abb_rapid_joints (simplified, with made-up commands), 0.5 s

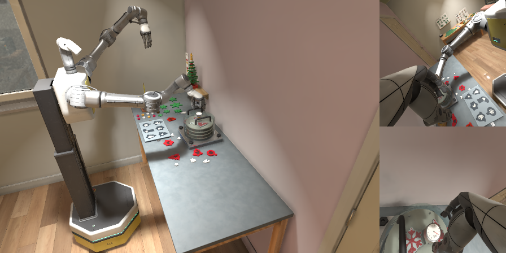R joints 75 25 -68 66 41 -92 97, 825 -122 1051, 1 0 -100, 73 -68 1, 40, tips 12 13 134, 16 90 135, 7 47 80, -11 43 71. L joints 100 76 -53 87 137 -95 -36, 567 278 1438, 1 0 -100, -4 100 -1, 38, tips 14 -24 134, 25 -78 136, 7 -78 136, -11 -78 131. Torso joints 811. Base. Camera 269 -1566 1845, 27 81 -52, 94 -34 -3
T_ROB_R: MoveAbsJ [75.3,24.9,-68.1,65.8,41.2,-91.8,97.3], v10, fine, tool0;
T_ROB_R: g_MoveTo 39.8;
T_ROB_R: Set_thumb [12.3,12.6,134.1];
T_ROB_R: Set_index [16.4,89.9,135.1];
T_ROB_R: Set_middle [7.0,47.3,79.8];
T_ROB_R: Set_ring [-10.8,43.3,71.1];
T_ROB_L: MoveAbsJ [99.7,75.9,-53.0,87.4,136.7,-95.1,-35.6], v10, fine, tool0;
T_ROB_L: g_MoveTo 37.8;
T_ROB_L: Set_thumb [14.1,-23.8,134.4];
T_ROB_L: Set_index [25.1,-77.9,135.6];
T_ROB_L: Set_middle [6.7,-77.7,135.5];
T_ROB_L: Set_ring [-11.0,-78.2,131.1];
Set_torso [811.2];
Set_base [0.0,0.0,0.0];

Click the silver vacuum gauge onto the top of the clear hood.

T_ROB_R: MoveAbsJ [81.1,37.2,-62.7,78.6,52.4,-81.3,65.9], v300, fine, tool0;
T_ROB_R: Set_index [16.4,89.7,135.1];
T_ROB_R: Set_middle [7.0,47.4,79.9];
T_ROB_R: Set_ring [-10.7,43.3,71.2];
T_ROB_L: MoveAbsJ [99.6,75.9,-53.0,87.3,136.7,-95.1,-35.7], v10, fine, tool0;
T_ROB_L: g_MoveTo 38.0;
T_ROB_L: Set_thumb [14.4,-24.3,133.8];
T_ROB_L: Set_middle [6.7,-77.2,135.5];
T_ROB_L: Set_ring [-10.9,-77.5,131.1];
Set_base [0.0,-0.1,0.0];
